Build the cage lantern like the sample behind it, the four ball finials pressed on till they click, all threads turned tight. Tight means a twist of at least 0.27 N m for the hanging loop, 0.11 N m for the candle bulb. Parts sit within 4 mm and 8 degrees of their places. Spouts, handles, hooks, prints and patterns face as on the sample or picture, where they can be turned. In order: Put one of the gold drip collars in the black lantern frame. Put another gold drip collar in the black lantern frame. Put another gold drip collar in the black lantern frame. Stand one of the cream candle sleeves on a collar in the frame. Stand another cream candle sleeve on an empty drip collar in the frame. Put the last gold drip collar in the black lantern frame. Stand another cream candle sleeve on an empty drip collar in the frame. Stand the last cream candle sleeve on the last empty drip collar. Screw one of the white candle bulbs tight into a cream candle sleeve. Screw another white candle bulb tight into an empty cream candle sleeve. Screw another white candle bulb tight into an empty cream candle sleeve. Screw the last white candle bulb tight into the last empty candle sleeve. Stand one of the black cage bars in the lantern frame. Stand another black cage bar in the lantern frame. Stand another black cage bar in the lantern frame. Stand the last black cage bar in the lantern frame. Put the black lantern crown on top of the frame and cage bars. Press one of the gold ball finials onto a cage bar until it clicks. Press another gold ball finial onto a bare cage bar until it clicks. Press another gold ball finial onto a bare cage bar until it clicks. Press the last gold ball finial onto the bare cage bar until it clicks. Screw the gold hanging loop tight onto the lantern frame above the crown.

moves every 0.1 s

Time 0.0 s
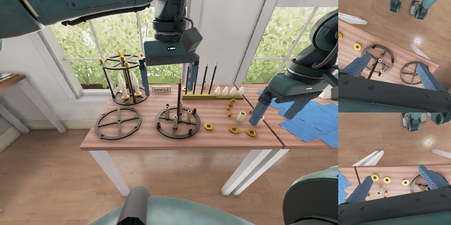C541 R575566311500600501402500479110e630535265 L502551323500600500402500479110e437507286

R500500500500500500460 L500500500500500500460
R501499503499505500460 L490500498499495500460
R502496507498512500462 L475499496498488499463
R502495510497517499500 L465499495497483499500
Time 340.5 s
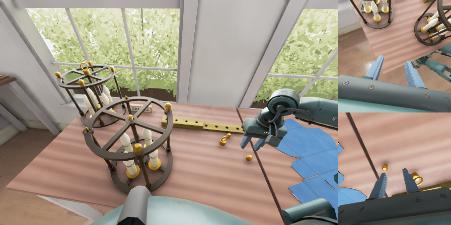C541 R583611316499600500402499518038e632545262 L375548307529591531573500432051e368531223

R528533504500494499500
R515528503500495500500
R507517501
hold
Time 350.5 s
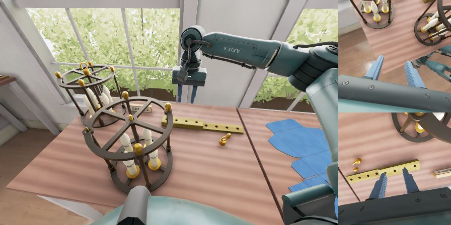C541 R522578348499600500401499516038e587532313 L375548307529590531573500432051e368531223

R543531495
R543530496500501500500
R544530497
R545529498
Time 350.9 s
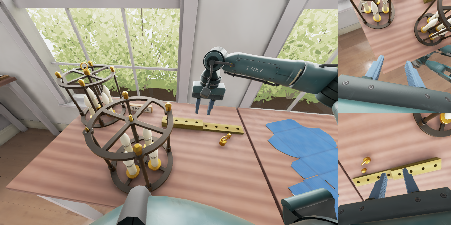C541 R538589347499600499401499517038e602539305 L375548307529591531573500432051e368531223

R545527500e527507478
R545527501
R545527501
R546528501
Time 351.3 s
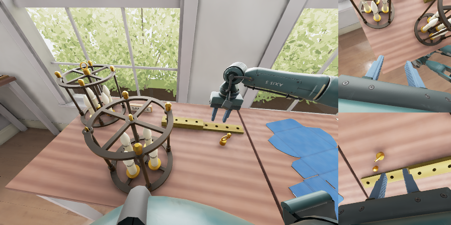C541 R561603346499600499401499517038e614543295 L375547307529591531573500432051e368531224

R544529502501501500500
R540531501
R528530500
R515526501500500499500
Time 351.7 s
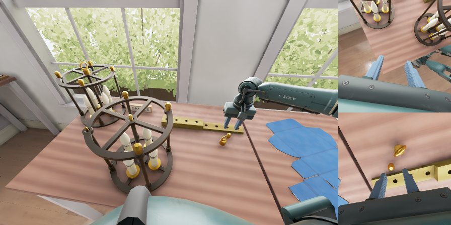C541 R576614347499600500402499518038e619546287 L375547307529591531573500432051e368531224

R505515501
R501505500
hold
hold
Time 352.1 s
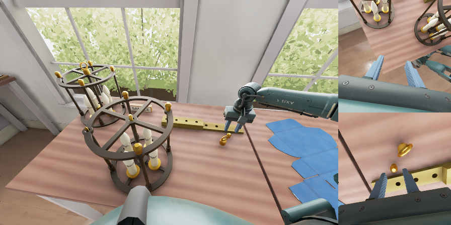C541 R578620347500600500402500518038e619547288 L375547307529591531573500432051e368531224

R501511499
R501521498
R501524498
R500520499
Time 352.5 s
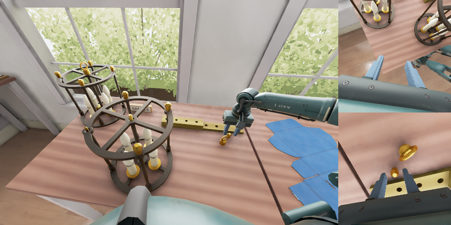C541 R579626346500600500402500518038e619549288 L375547307529591531573500432051e368531223

R500512500
hold
hold
hold
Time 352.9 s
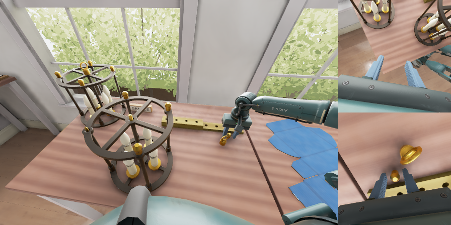C541 R579630346500600500402500518038e618550289 L375547307529591531573500432051e368531224

R500500500501500500472
hold
hold
hold
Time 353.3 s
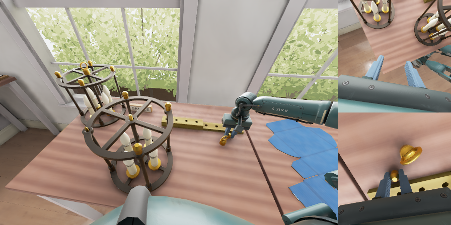C541 R579630346500600501402500518020e618550288 L375547307529591531573500432051e368531224

hold
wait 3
R499484500
R497467499e504488496
R491455498e503486497
